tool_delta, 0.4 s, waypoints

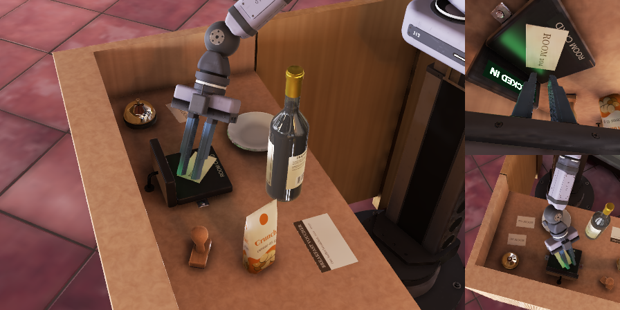R -81 795 822, -24 80 -55, 91 -1 -42, 21. Camera 1593, 1 67 74, 100 -1 0

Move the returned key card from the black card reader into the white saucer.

R511499511500500500500
